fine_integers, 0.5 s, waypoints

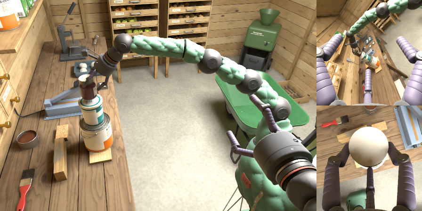R 807 -445 399, 64 -15 -76, 16 -93 32, 71. L 433 122 615, -9 -99 -7, -94 11 -34, 102. Camera 731 443 958, -20 -75 -63, -97 24 1
80658,-44453,39898,26992,3870,9437,7075,43285,12153,61488,9882,-15472,13522,10200

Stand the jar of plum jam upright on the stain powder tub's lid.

80829,-44535,37413,26970,3863,9477,6129,43288,12129,61488,9865,-15479,13535,10198
